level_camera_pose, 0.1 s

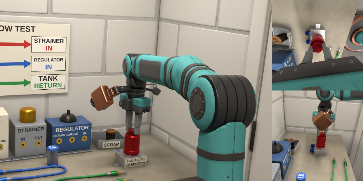R 20 453 1389, 0 100 0, 67 0 -74, 31. Camera 580, 2 22 98, 100 -7 0
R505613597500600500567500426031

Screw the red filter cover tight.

R505613597500600500516500401015
